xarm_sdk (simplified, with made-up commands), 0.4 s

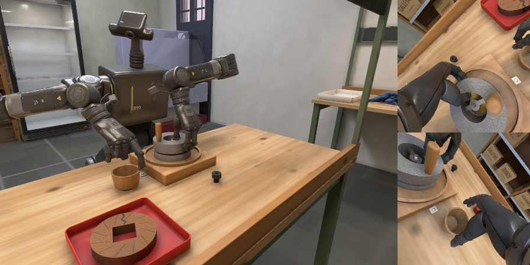R 429 -281 81, 0 0 -100, 89 46 0, 96, tips 15 -11 123, 24 105 125, 6 106 126, -10 41 66, -21 39 60. L 456 -82 95, -29 -1 -96, -96 0 29, 30, tips 15 -25 124, 24 -69 125, 6 -70 125, -10 -43 56, -22 -42 51. Base. Camera 1059 -586 394, -68 66 -31, 70 72 1
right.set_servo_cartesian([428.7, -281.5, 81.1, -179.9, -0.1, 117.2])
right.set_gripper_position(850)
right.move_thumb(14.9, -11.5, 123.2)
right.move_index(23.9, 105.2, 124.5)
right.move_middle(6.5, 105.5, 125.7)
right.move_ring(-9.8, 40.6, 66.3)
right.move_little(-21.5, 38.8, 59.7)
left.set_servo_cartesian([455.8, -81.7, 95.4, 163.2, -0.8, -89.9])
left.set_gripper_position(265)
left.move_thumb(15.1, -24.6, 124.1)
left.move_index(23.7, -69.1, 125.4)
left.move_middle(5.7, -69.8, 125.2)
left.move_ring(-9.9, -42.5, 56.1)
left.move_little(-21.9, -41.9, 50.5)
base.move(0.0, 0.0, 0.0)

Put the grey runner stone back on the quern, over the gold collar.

right.set_servo_cartesian([428.6, -281.3, 81.3, -179.9, -0.1, 117.2])
right.move_thumb(14.9, -11.7, 123.5)
right.move_index(23.9, 104.7, 125.0)
right.move_middle(6.4, 105.7, 125.7)
right.move_ring(-9.9, 40.7, 66.3)
right.move_little(-21.3, 38.7, 59.7)
left.set_servo_cartesian([455.8, -81.2, 92.8, 163.1, -0.7, -89.9])
left.set_gripper_position(133)
left.move_thumb(18.2, -60.5, 109.1)
left.move_index(21.3, -49.0, 119.1)
left.move_middle(5.3, -49.8, 116.9)
left.move_ring(-10.0, -42.7, 55.9)
left.move_little(-21.5, -42.0, 50.4)
base.move(-0.1, 0.2, 0.0)
